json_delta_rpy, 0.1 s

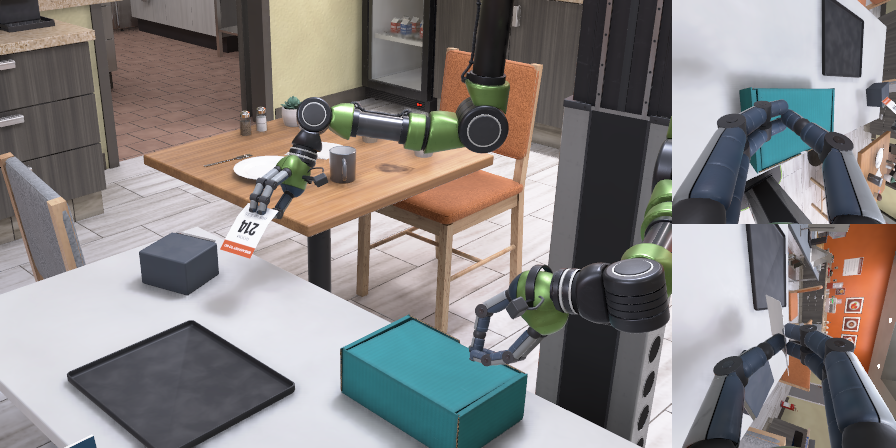R 490 -476 175, 93 11 -35, 35 4 94, 0, tips 0 -6 144, 12 7 146, -12 7 146. L 658 129 180, 27 -58 -77, -23 -81 54, 0, tips 0 5 144, 12 -4 146, -12 -3 146. Base. Camera 1567 643 825, -69 -60 -40, -65 76 -1

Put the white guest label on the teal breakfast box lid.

{"right": {"position": {"x": 4.2, "y": 22.8, "z": -0.3}, "rotation": {"roll": -0.1, "pitch": 0.2, "yaw": -0.6}}}
